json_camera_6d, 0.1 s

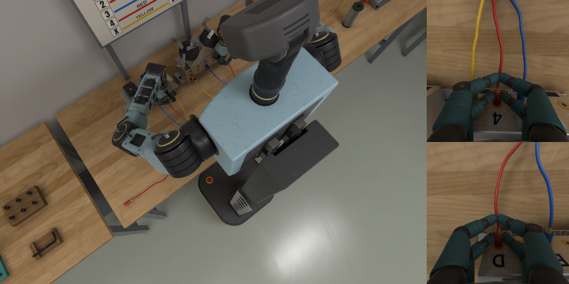R 55 -400 1269, 1 32 95, -80 57 -18, 0, tips 19 -8 129, 19 6 128, -19 12 130, -19 -11 130. L -218 -201 1205, 0 30 95, -77 61 -19, 0, tips 19 7 126, 19 -4 126, -19 -12 129, -19 11 128. Base. Camera 1147, -1 -30 -95
{"right": {"position": [0.055, -0.400, 1.269], "rotation": [0.599, 0.758, -0.260, -0.801, 0.571, -0.179], "gripper": 0.000, "thumb": [0.019, -0.008, 0.129], "index": [0.019, 0.006, 0.128], "middle": [-0.019, 0.012, 0.130], "ring": [-0.019, -0.011, 0.130]}, "left": {"position": [-0.218, -0.201, 1.205], "rotation": [0.636, 0.737, -0.227, -0.771, 0.607, -0.191], "gripper": 0.000, "thumb": [0.019, 0.007, 0.126], "index": [0.019, -0.004, 0.126], "middle": [-0.019, -0.012, 0.129], "ring": [-0.019, 0.011, 0.128]}, "base": [0.000, 0.000, 0.000]}

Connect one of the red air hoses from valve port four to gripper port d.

{"right": {"position": [0.056, -0.399, 1.266], "rotation": [0.598, 0.763, -0.247, -0.802, 0.570, -0.180], "gripper": 0.000, "thumb": [0.019, 0.023, 0.106], "index": [0.019, -0.035, 0.088], "middle": [-0.019, -0.034, 0.088], "ring": [-0.019, 0.034, 0.088]}, "left": {"position": [-0.218, -0.201, 1.205], "rotation": [0.636, 0.736, -0.231, -0.772, 0.607, -0.190], "gripper": 0.000, "thumb": [0.019, -0.018, 0.109], "index": [0.019, 0.032, 0.093], "middle": [-0.019, 0.033, 0.089], "ring": [-0.019, -0.033, 0.089]}, "base": [0.000, 0.000, 0.001]}
